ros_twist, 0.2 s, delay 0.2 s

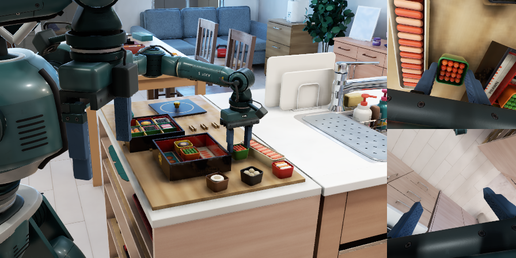R 392 -273 359, 0 0 -100, 0 100 0, 110. L 462 462 59, 0 0 -100, -76 -65 0, 48. Base. Camera 633 -742 590, -23 90 -37, 97 25 0

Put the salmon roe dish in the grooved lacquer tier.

right_twist: {linear: {x: 0.000, y: 0.000, z: 0.000}, angular: {x: 0.00, y: 0.00, z: 0.00}}
right_gripper: {position: 0.110}
left_twist: {linear: {x: -0.153, y: 0.024, z: 0.103}, angular: {x: 0.00, y: -0.01, z: -0.05}}
left_gripper: {position: 0.034}
cmd_vel: {linear: {x: 0.000, y: 0.000}, angular: {z: 0.00}}
